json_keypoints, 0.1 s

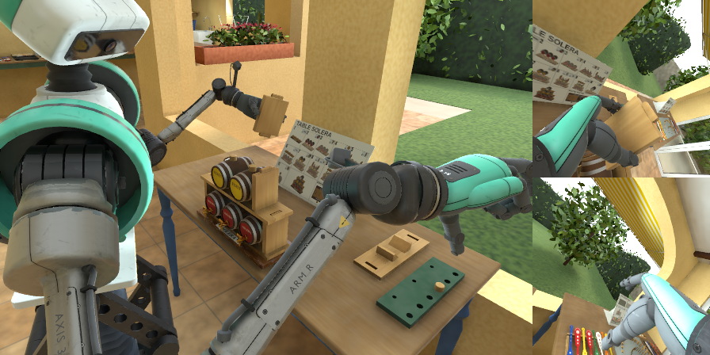R 515 -407 477, 67 -8 -74, 74 -1 67, 96, tips 15 -10 124, 24 103 125, 6 105 126, -10 41 66, -22 39 59. L 509 358 401, 8 -98 -17, -94 -13 31, 85, tips 14 2 125, 23 -98 126, 6 -97 125, -10 -43 56, -22 -42 51. Base. Camera 110 -655 712, 32 84 -44, 94 -35 2
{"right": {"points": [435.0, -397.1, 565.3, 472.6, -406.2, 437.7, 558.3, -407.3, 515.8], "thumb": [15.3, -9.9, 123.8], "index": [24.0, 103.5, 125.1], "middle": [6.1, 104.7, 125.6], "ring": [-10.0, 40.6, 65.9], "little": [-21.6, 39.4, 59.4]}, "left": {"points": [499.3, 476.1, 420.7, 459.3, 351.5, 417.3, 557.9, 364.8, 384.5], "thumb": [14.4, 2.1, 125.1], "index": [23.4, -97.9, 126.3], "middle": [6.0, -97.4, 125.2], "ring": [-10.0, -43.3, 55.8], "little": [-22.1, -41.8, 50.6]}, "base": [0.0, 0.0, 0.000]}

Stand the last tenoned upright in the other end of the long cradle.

{"right": {"points": [434.9, -397.4, 565.2, 472.6, -406.6, 437.8, 558.1, -407.8, 515.6], "thumb": [15.4, -9.9, 123.9], "index": [24.1, 103.4, 125.4], "middle": [6.1, 104.5, 125.6], "ring": [-10.1, 40.1, 66.3], "little": [-21.4, 39.4, 59.5]}, "left": {"points": [443.4, 513.5, 394.0, 423.8, 387.2, 384.6, 509.8, 407.2, 367.3], "thumb": [16.1, -29.0, 125.1], "index": [22.6, -83.8, 128.3], "middle": [6.0, -80.8, 124.3], "ring": [-10.2, -43.1, 55.7], "little": [-21.5, -41.4, 50.9]}}
